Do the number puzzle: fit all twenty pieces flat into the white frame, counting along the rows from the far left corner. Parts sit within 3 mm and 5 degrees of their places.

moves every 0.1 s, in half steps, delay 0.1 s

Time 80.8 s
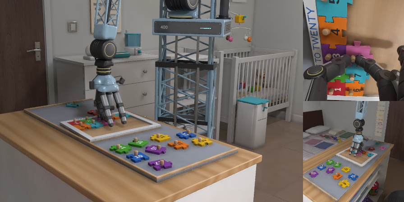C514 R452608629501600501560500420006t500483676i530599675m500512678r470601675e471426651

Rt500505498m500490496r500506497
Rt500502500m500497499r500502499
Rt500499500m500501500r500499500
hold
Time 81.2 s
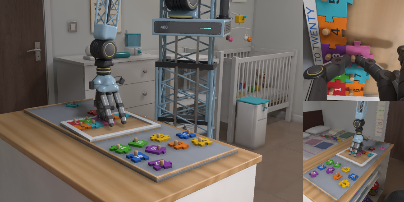C514 R452608629501600501560500420007t500482676i530599675m500513678r470604673e471426651

Rt500499500m500501500r500498501
hold
Rt500497499i500506497m500504499r500506497
Rt500493499i500512492m500508499r500511493
Rt500494500i500517489m500507500r500516489
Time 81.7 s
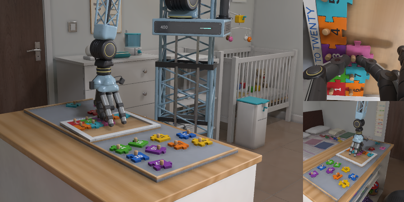C514 R452608629501600501560500420011t500481676i530601674m500515678r470602674e471426651

Rt500497500i500515489r500514490
R500498500i500512491m500501500r500512490
R502488499i500505496r500506495
R505474497501498502500i500508493r500505496
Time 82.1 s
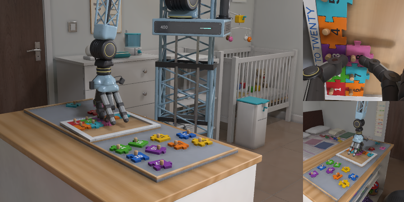C514 R451608629501600501560500420022t500476676i530617663m500522678r470618663e471426651

R519458489501490502500i500505496r500505496
R537448477500482500500r500504496
R564460462500470500500
R588478448500458500500
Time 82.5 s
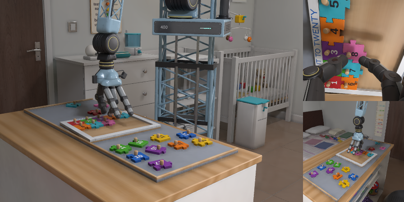C514 R455600627500600501565500424022t500476676i530624658m500521678r470623659e477419652

R606492436500450500500
R614496429500446500500
R617500430500444500500
R618500429500444500500e585506459
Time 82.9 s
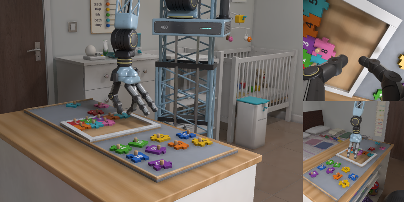C514 R476597614500600500587500450022t500476676i530624657m500521678r470624657e491417645

R618500429500444500500e584508462
R618500429500444500500e578510468
R617500430500444500500e571512472
R615500431500444500500e569514475
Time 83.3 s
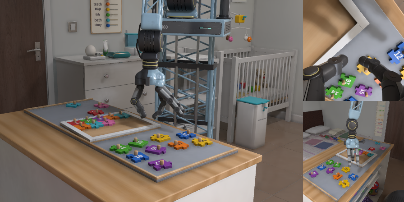C514 R501597599500600501599501490022t500476676i530624657m500521678r470624657e509418637

R616498428499444498500e565516477
R617500430499446498500e559522478
R611504433500448500500
R601510439500452500500
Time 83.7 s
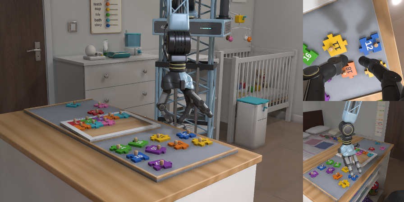C514 R526597585500600501595500531022t500476676i530624657m500521678r470624657e523422632

R580518451499462498500
R552524466497474499500
R528522484497486499500
R510516494
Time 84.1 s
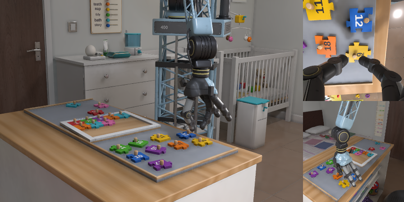C514 R543601574499600501583500556022t500476676i530624657m500521678r470624657e530429628

R500510500
R498504501
hold
hold
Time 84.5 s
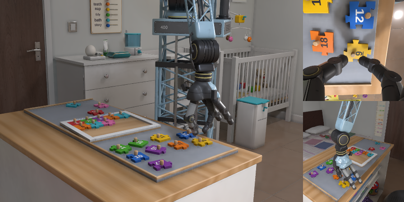C514 R544603573500600500581500558022t500476676i530624657m500521678r470624657e531431627

hold
R498512501
R500524500
R500530500
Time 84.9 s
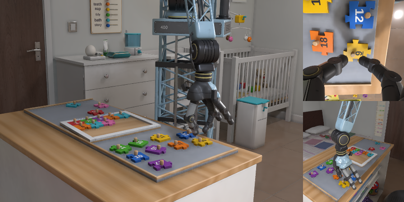C514 R544604573500600500581500558022t500476676i530624657m500521678r470624657e531432626

R499526498t500501500m500499500
R500520500t500505500m500495500
R500512500
Rt500505500m500495500
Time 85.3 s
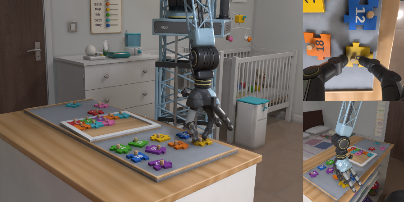C514 R544609573500600500581500558020t500477676i530624657m500520678r470624657e531437624

Rt500504500m500495500
Rt500504500m500495500
Rt500505500m500495500
Rt500501500m500498499
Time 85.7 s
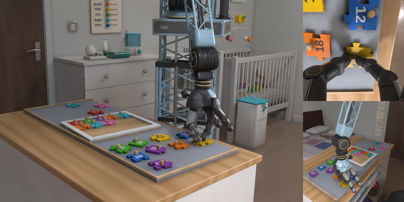C514 R544610573500600500581500558009t500482676i530624657m500514678r470624657e532437624

Rt500503498i500498502m500494497r500498502
R500500500t500506497i500494505m500490495r500493506
R500484500t500507497i500493506m500489495r500493506
R497464502500502500500i500492506r500492506
R485446513500508500500i500492506r500492506
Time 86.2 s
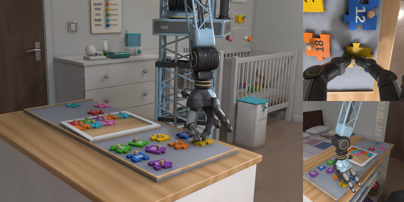C514 R544609573500600500581500558007t500483675i530620661m500513677r470619661e532436625

R467440527502518499500i500492506r500492506
R443452546502530499500i500492505m500490496r500492505
R420472561500542500500i500492505r500492505
R407490575500550500500i500492505r500492505
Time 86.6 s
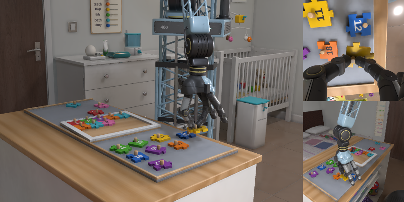C514 R538598579500600500588500547007t500483675i530610668m500513677r470610668e528425630

R401498581502556499500i500492505r500492505e459472521
R399500582502556499500i500493504r500492504e454476521
R396500581503556501500
R396500581501556502500
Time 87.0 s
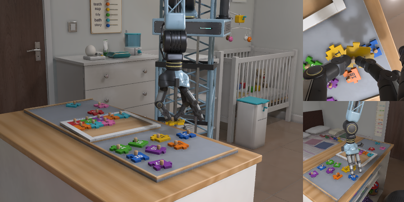C514 R517597595500600500599500510007t500483675i530601674m500513677r470600674e519418635

R397500583500556500500r500497501
R397500583502556499500
R397500583503556501500
R397500583501556502500
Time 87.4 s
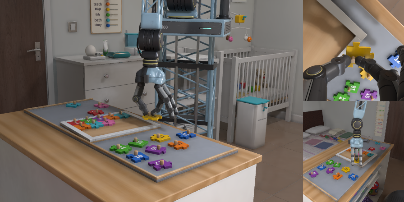C514 R496596612500600500595500469007t500483675i530599675m500513677r470595676e504415641

R399500582500554500500
R402504578500552500500
R409512571500548500500
R432524554501538502500
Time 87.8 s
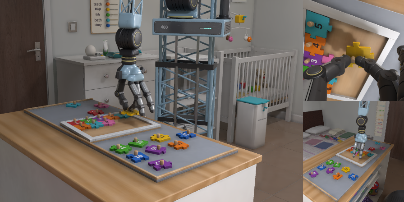C514 R474597629500600500575500434007t500483675i530599675m500513677r470595676e487414649

R453530538501526502500
R475528521500514500500
R491522508
hold
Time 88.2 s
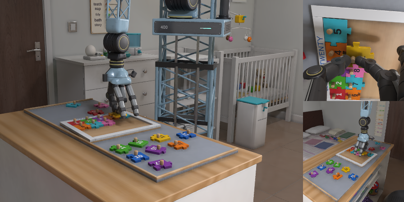C514 R463602638500600501560500420007t500483675i530599675m500513677r470595676e476419653

R502504499501500502500
hold
hold
R500506500500498500500
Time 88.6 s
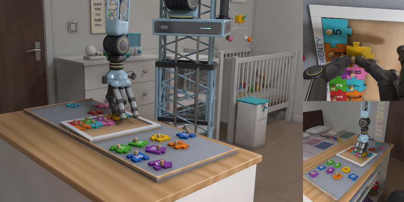C514 R463604638500600501559501419007t500483675i530599675m500513677r470595676e476420652

R502512499
R502514499500498500500
R502510499
R500508500
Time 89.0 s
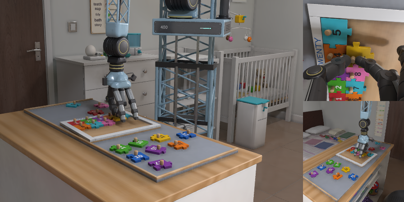C514 R463606638500600501560501420007t500483675i530599675m500513677r470595676e475422651

R500508500
R500508500
R501506502
hold
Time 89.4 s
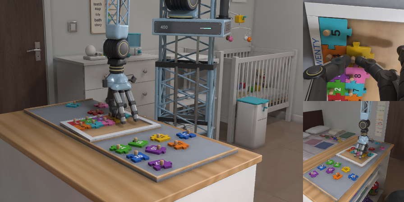C514 R463608638500600501560501420007t500483675i530599675m500513677r470595676e475424650

hold
hold
Rt500504499m500495499
R498500501t500499500m500499500
Rm500501500
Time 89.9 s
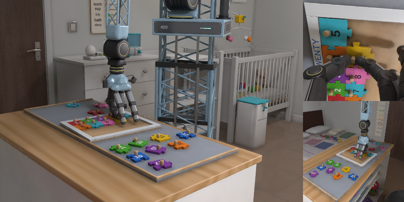C514 R463608638500600501560501420007t500483675i530599675m500513678r470595676e475424650

Rt500499500
R500498500t500499500m500501499
R500496500t500498500
R502486499t500494500i500502499m500505500r500502499
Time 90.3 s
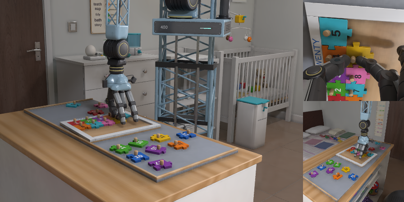C514 R463608638500600501560501420010t500481676i530599675m500515677r470595676e474424650

R503474496t500495500i500513492m500506500r500515492
R505458481500498500500t500497500i500516490m500506501r500517491
R510450460i500516490r500516490
R516460431500496500500i500514489r500515489
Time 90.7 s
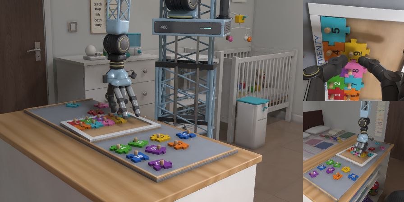C514 R464601635500600500561501421021t500476676i530611667m500521678r470609669e477419652

R522478405500494500500i500510492r500513490e556496469
R528492386500492500500i500507494e561514454
R530498378500494500500r500505496e562524451
R531500375500494500500e556532453
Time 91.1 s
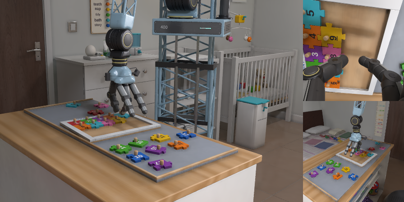C514 R469597615500600501564501423021t500476676i530623658m500521678r470623658e488417646

R529498376500492500500e552532457
R528498374500492500500e548536459
R531500375497492499500e544542459
R531500375497492499500e540546461
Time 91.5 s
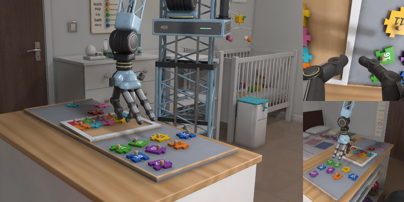C514 R475597588500600501568501427021t500476676i530624657m500521678r470624657e500424637

R529500376498492501500
R529500376498494501500
R529500376498494501500
R528504381498492501500
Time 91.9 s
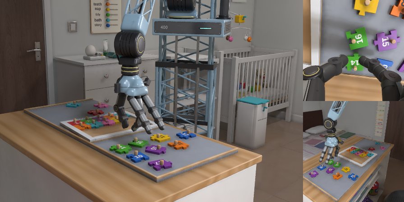C514 R482597562500600501572501430021t500476676i530624657m500521678r470624657e508435629

R525510392498492501500
R520518418
R513524442497498499500
R506524469497498499500
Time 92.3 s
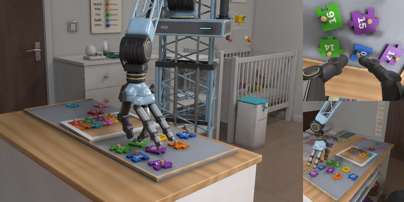C514 R487600542500600502575501434021t500476676i530624657m500521678r470624657e513450622

R501518490
R500510500
hold
hold
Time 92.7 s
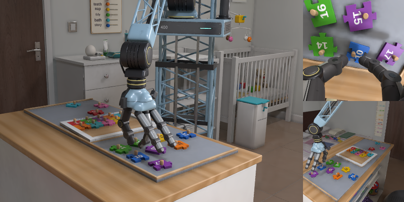C514 R487603539500600501575501434021t500476676i530624657m500521678r470624657e513456621

hold
R500512500
R500524500
R500530500
R500526500t500502500m500498500
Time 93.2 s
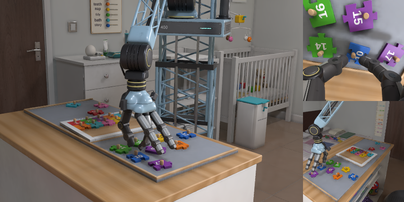C514 R487606539500600501575500434021t500476676i530624657m500521678r470624657e512458620

R500516500t500505500m500495500
R498512501m500495500
R498506501t500505500m500495500
Rt500505500m500495500
